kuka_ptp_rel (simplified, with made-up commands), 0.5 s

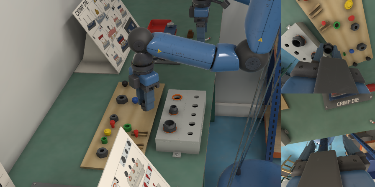R joints -14 -16 130 0 -114 14, 315 -159 130, 0 0 -100, 0 -100 0, 94. L joints 4 4 102 0 -106 42, 456 245 87, 0 0 -100, 73 -69 0, 31. Torso joints 810. Base. Camera 181 1307 857, 22 -80 -55, -97 -21 -8

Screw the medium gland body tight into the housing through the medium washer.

L: PTP_REL {A1 -10.69, A2 -7.94, A3 8.79, A4 -0.05, A5 -0.81, A6 63.93}
L: GRIP(0.0)
